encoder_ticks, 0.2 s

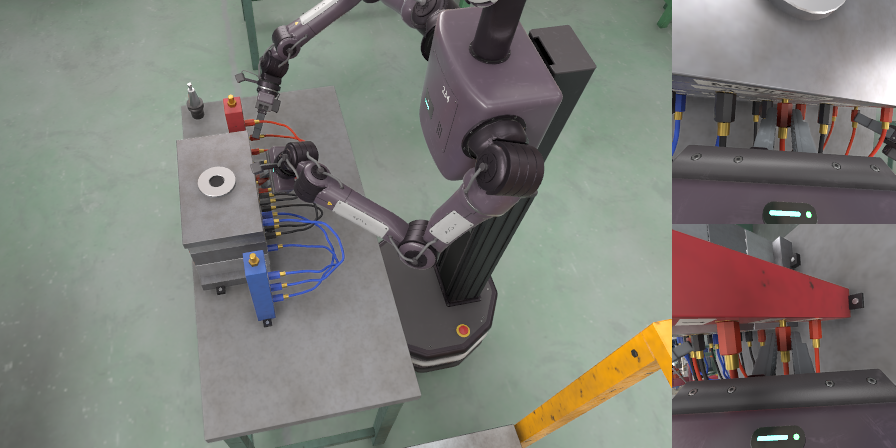R joints 47 71 -79 80 -25 32 113, 522 -332 131, 40 66 -63, 0 -69 -72, 16. L joints 21 -2 -34 92 -43 -71 86, 517 -106 196, 43 -36 -83, 0 -92 40, 16. Torso joints 754. Base. Camera 518 769 1348, -12 -52 -85, -98 20 1
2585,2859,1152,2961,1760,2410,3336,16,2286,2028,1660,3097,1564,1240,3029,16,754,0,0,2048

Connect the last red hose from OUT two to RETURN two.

2603,2814,1156,2904,1752,2408,3334,0,2327,2031,1652,3043,1596,1278,3015,0,754,-1,0,2047
